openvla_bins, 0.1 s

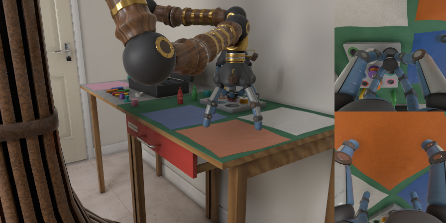R 221 17 973, 3 97 26, -49 -21 85, 195, tips 0 -110 179, 109 0 179, 0 109 179, -109 0 179. L 262 -80 1173, 2 97 26, -27 26 -93, 37, tips 0 29 178, 28 1 178, 0 -28 178, -28 0 178. Base. Camera 1134, -3 -97 -26

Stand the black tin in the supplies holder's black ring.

128 128 128 128 128 128 255 128 128 128 128 128 128 128 128 128 128 128 128 128 133 129 128 128 128 29 128 128 128 128 128 128 128 128 128 128 128 128 128 128 128
